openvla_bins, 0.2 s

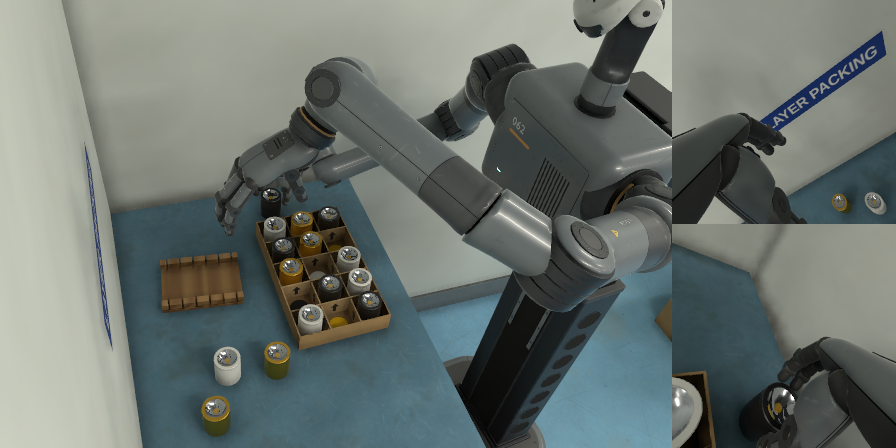R -164 -75 1616, -10 69 72, -89 -38 25, 62, tips 17 7 124, 27 85 125, 6 86 125, -13 40 66. L -106 -30 927, -9 69 71, 91 -23 34, 96, tips 17 13 122, 29 -106 123, 6 -107 125, -18 -107 121. Base. Camera 1186, 9 -69 -71

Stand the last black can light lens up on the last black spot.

128 128 128 128 128 128 163 128 130 128 128 127 128 128 127 128 128 128 128 128 128 128 128 128 128 255 128 128 128 128 128 128 128 128 128 128 128 128 128 128 128
